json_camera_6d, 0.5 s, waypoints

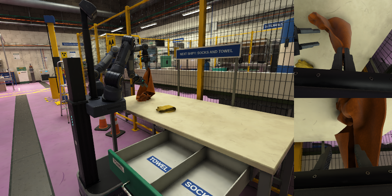R -23 -125 1624, 56 47 69, -72 -13 68, 50. L 0 -320 1698, 12 98 19, 59 -22 78, 3. Base. Camera 1249, -5 -97 -24
{"right": {"position": [-0.023, -0.125, 1.624], "rotation": [-0.405, 0.876, -0.264, -0.724, -0.130, 0.678], "gripper": 0.050}, "left": {"position": [0.000, -0.320, 1.698], "rotation": [-0.799, -0.016, 0.602, 0.590, -0.221, 0.777], "gripper": 0.003}, "base": [0.000, 0.000, 0.000]}

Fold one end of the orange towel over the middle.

{"right": {"position": [-0.009, -0.122, 1.610], "rotation": [-0.405, 0.876, -0.263, -0.723, -0.130, 0.678], "gripper": 0.050}, "left": {"position": [0.021, -0.316, 1.679], "rotation": [-0.797, -0.017, 0.604, 0.592, -0.221, 0.775], "gripper": 0.000}, "base": [0.000, 0.000, 0.000]}
